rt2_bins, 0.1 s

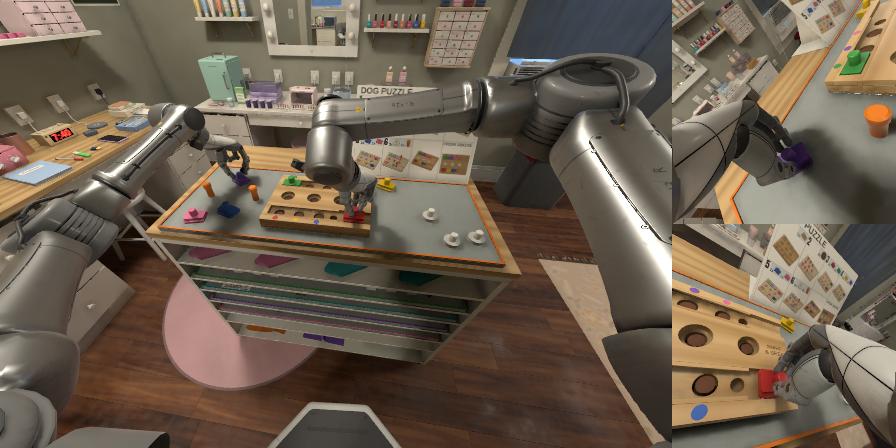R 587 -23 938, 3 -4 -100, 82 -56 5, 11, tips 16 36 134, 26 63 135, 7 64 136, -12 46 60. L 795 371 909, 3 -2 -100, -79 61 -4, 23, tips 15 -31 134, 26 -70 135, 6 -69 135, -11 -43 72. Camera 138 6 1322, 71 3 -70, 5 -100 0

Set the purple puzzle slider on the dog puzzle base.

0 128 128 127 128 128 128 255 128 128 128 128 128 128 128 128 128 128 128 128 128 128 128 128 128 128 215 128 128 128 128 129 128 128 129 128 128 128 128
